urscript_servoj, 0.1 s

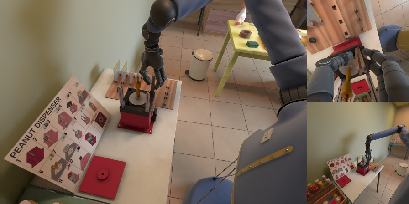R joints 133 30 -120 111 -71 35 -4, 680 -134 216, -7 1 -100, -98 16 7, 24, tips 0 -25 177, 15 23 178, -15 19 177. Torso joints 497. Base. Camera 402 451 788, 28 -61 -74, -89 -46 5
servoj([2.3199, 0.5202, -2.1019, 1.9435, -1.2399, 0.6153, -0.0733])
rq_move(215)
set_thumb([0.000, -0.025, 0.177])
set_index([0.015, 0.023, 0.178])
set_middle([-0.015, 0.019, 0.177])
set_torso([0.497])
set_base([0.000, 0.000, 0.0000])

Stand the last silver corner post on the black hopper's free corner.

servoj([2.3801, 0.5088, -2.1073, 1.9121, -1.2642, 0.6848, -0.0976])
rq_move(178)
set_thumb([0.000, -0.034, 0.177])
set_index([0.015, 0.034, 0.178])
set_middle([-0.015, 0.033, 0.177])
set_base([0.000, 0.000, 0.0001])
